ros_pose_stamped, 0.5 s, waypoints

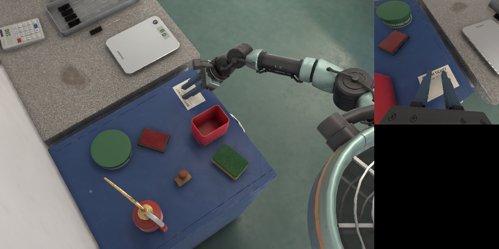R 689 184 33, 31 53 -79, 86 -50 0, 25. Camera 235 485 1020, 33 -22 -92, -55 -83 0
pose: {position: {x: 0.6886, y: 0.1835, z: 0.0326}, orientation: {x: -0.819, y: -0.472, z: -0.284, w: 0.162}}
gripper: {position: 0.0247}

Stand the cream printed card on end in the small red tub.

pose: {position: {x: 0.6889, y: 0.1840, z: 0.0173}, orientation: {x: -0.819, y: -0.472, z: -0.284, w: 0.162}}
